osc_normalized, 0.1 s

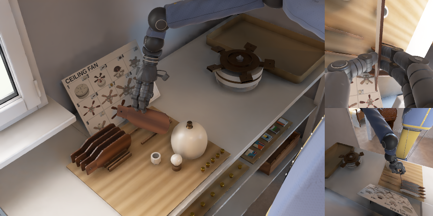R 842 -66 997, -15 46 -87, -28 83 49, 0, tips 0 -11 176, 15 9 177, -15 10 177. Base. Camera -21 677 1996, 53 -53 -66, -72 -69 -3

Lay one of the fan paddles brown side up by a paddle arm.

[0.008, -0.094, -0.007, 0.067, 0.010, -0.158, 1.00, 0.000, 0.000, 0.000, 0.000, 0.000, 0.000, 0.000, 0.000, 0.000, 0.000, 0.000, 0.000]
